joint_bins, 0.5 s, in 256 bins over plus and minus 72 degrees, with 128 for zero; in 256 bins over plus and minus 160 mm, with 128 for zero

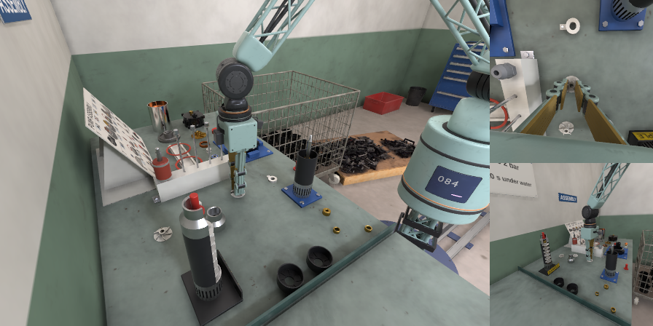R joints 41 50 92 0 39 -12, 677 -557 32, 0 0 -100, 48 88 0, 21. Torso joints 144. Base. Camera 1116 -163 508, -64 -53 -55, -63 78 -1

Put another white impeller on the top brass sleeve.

128 126 128 128 130 128 13 128 128 128 128
